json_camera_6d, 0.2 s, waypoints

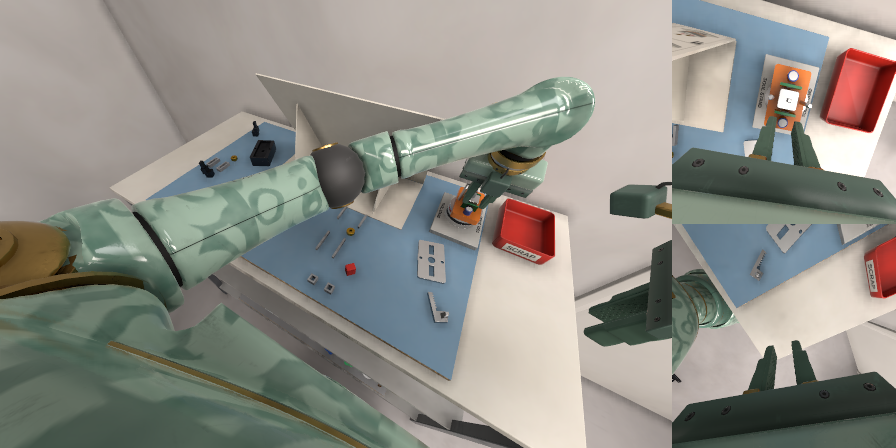R 312 115 259, 0 62 79, 69 -57 45, 23. L 298 -52 476, 12 44 89, 87 39 -31, 23. Base. Head 30 52. Camera 465, 0 -62 -79
{"right": {"position": [0.312, 0.115, 0.259], "rotation": [-0.727, -0.540, 0.423, 0.686, -0.573, 0.449], "gripper": 0.023}, "left": {"position": [0.298, -0.052, 0.476], "rotation": [0.486, -0.807, 0.337, 0.866, 0.393, -0.310], "gripper": 0.023}, "base": [0.000, 0.000, 0.000], "head": [0.526, 0.907]}

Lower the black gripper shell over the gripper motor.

{"right": {"position": [0.270, 0.121, 0.301], "rotation": [-0.892, -0.355, 0.278, 0.451, -0.702, 0.551], "gripper": 0.023}, "left": {"position": [0.296, -0.090, 0.433], "rotation": [0.479, -0.810, 0.340, 0.870, 0.387, -0.305], "gripper": 0.023}, "base": [0.000, 0.000, 0.000], "head": [0.526, 0.907]}
